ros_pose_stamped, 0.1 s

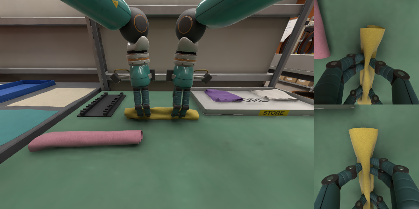R 529 -66 27, 0 7 -100, -100 -2 0, 13, tips 0 -17 144, 12 14 146, -12 13 145. L 526 39 29, 0 -7 -100, 100 2 0, 7, tips 0 13 144, 12 -11 145, -12 -11 145. Base. Head 0 26. Camera 200 0 211, 90 0 -44, 0 -100 0
right_pose: {position: {x: 0.5286, y: -0.0656, z: 0.0267}, orientation: {x: -0.713, y: 0.700, z: 0.024, w: 0.026}}
right_gripper: {position: 0.0131}
right_thumb: {thumb_x: 0.0000, thumb_y: -0.0167, thumb_z: 0.1440}
right_index: {index_x: 0.0115, index_y: 0.0143, index_z: 0.1458}
right_middle: {middle_x: -0.0115, middle_y: 0.0126, middle_z: 0.1454}
left_pose: {position: {x: 0.5265, y: 0.0390, z: 0.0286}, orientation: {x: 0.700, y: 0.713, z: -0.025, w: 0.022}}
left_gripper: {position: 0.0069}
left_thumb: {thumb_x: 0.0000, thumb_y: 0.0130, thumb_z: 0.1436}
left_index: {index_x: 0.0115, index_y: -0.0113, index_z: 0.1452}
left_middle: {middle_x: -0.0115, middle_y: -0.0107, middle_z: 0.1453}
base: {forward: 0.0000, left: 0.0000, turn_left: 0.000}
head: {pan: -0.002, tilt: 0.451}

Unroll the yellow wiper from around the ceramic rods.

right_pose: {position: {x: 0.5285, y: -0.0656, z: 0.0285}, orientation: {x: -0.713, y: 0.700, z: 0.025, w: 0.025}}
right_gripper: {position: 0.0059}
right_thumb: {thumb_x: 0.0000, thumb_y: -0.0122, thumb_z: 0.1430}
right_index: {index_x: 0.0115, index_y: 0.0104, index_z: 0.1448}
right_middle: {middle_x: -0.0115, middle_y: 0.0087, middle_z: 0.1444}
left_pose: {position: {x: 0.5266, y: 0.0390, z: 0.0302}, orientation: {x: 0.700, y: 0.713, z: -0.025, w: 0.022}}
left_gripper: {position: 0.0002}
left_thumb: {thumb_x: 0.0000, thumb_y: 0.0080, thumb_z: 0.1421}
left_index: {index_x: 0.0115, index_y: -0.0063, index_z: 0.1437}
left_middle: {middle_x: -0.0115, middle_y: -0.0057, middle_z: 0.1438}
base: {forward: 0.0000, left: -0.0001, turn_left: 0.000}
